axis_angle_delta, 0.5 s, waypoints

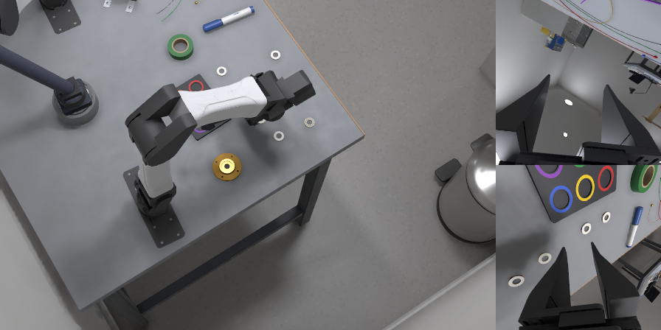R 330 -191 71, 11 55 -83, -10 83 54, 35. L 280 324 109, 93 -29 -22, 22 93 -30, 75. Camera 34 -789 1574, 16 29 -95, 89 -45 1

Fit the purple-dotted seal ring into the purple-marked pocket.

right position: 1.6 4.8 -2.1; rotation: -0.63 -0.19 0.75 32.7
